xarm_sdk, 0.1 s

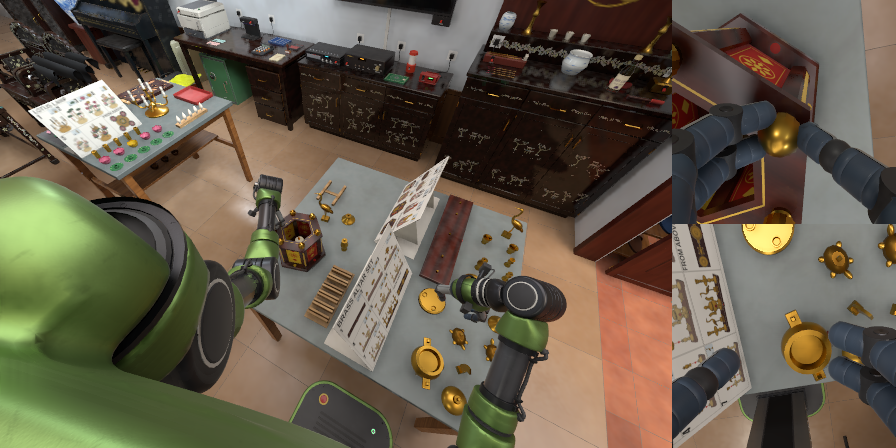R 463 -128 1146, 17 -2 -99, -9 -100 0, 53, tips 0 -36 145, 12 35 146, -12 34 146. L 550 552 982, -5 -13 -99, 32 94 -14, 13, tips 0 15 144, 12 -13 146, -12 -17 146. Base. Head 28 53. Camera 97 35 1821, 54 28 -80, 47 -88 0
right.set_servo_cartesian([462.7, -127.8, 1146.4, 179.8, -9.8, -5.2])
right.set_gripper_position(357)
right.move_thumb(0.0, -35.6, 145.2)
right.move_index(11.5, 34.6, 146.5)
right.move_middle(-11.5, 34.4, 146.3)
left.set_servo_cartesian([549.8, 551.7, 982.1, -172.0, -0.1, 161.0])
left.set_gripper_position(88)
left.move_thumb(0.0, 15.1, 144.0)
left.move_index(11.5, -13.3, 145.9)
left.move_middle(-11.5, -16.8, 146.3)
base.move(0.0, 0.0, 0.0)
head.move(28.0, 52.7)

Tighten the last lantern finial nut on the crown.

right.set_servo_cartesian([463.4, -127.3, 1146.3, 179.7, -9.8, -5.2])
right.set_gripper_position(360)
right.move_index(11.5, 34.9, 146.5)
right.move_middle(-11.5, 34.7, 146.3)
left.set_servo_cartesian([553.4, 551.4, 980.1, -172.3, 0.1, 150.0])
left.set_gripper_position(0)
left.move_thumb(0.0, -11.8, 130.1)
left.move_index(11.5, 8.6, 135.1)
left.move_middle(-11.5, 9.2, 133.3)
base.move(0.2, 0.2, 0.0)
head.move(27.9, 52.6)
